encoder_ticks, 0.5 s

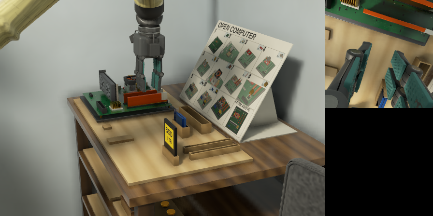R joints 134 25 34 98 -47 -59 -23, 767 -165 128, -2 2 -100, 89 -46 -3, 34. Torso joints 588. Camera -215 -1077 544, 71 62 -35, 66 -76 -1
3575,2335,2431,3168,1514,1376,1787,34,588

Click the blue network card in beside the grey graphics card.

3609,2437,2362,3197,1461,1375,1720,34,588
